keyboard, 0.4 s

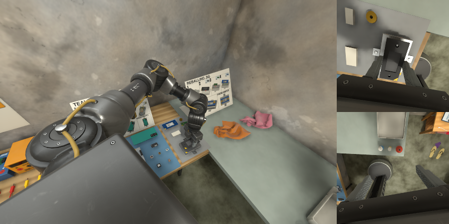R 563 267 -75, 0 100 0, 70 0 -72, 110. L 135 660 429, 0 100 1, 47 0 -88, 49. Base. Head 46 44. Camera 713, 0 70 72, 100 0 0

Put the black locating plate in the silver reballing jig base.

L> f9 x7
